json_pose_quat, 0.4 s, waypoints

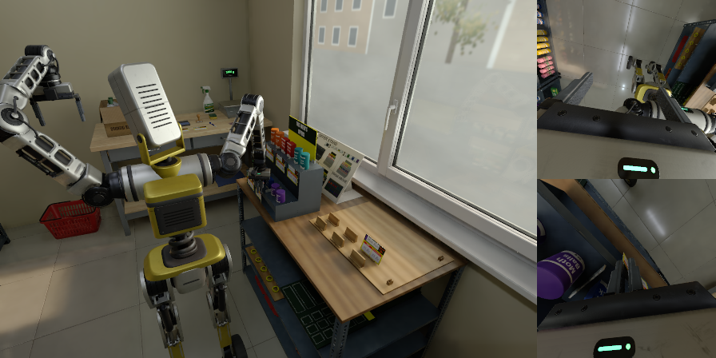R 285 -449 100, -7 5 -100, 49 87 1, 8. L 271 298 584, 0 0 -100, 0 -100 0, 110. Base. Camera -919 49 874, 80 -37 -48, -42 -91 0
{"right": {"position": [0.285, -0.449, 0.100], "rotation": [0.038, -0.253, -0.967, -0.015], "gripper": 0.008}, "left": {"position": [0.271, 0.298, 0.584], "rotation": [0.000, -1.000, 0.000, 0.000], "gripper": 0.110}, "base": [0.000, 0.000, 0.000]}

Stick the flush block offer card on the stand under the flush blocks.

{"right": {"position": [0.286, -0.450, 0.104], "rotation": [0.035, -0.248, -0.968, -0.013], "gripper": 0.009}, "left": {"position": [0.271, 0.299, 0.583]}}
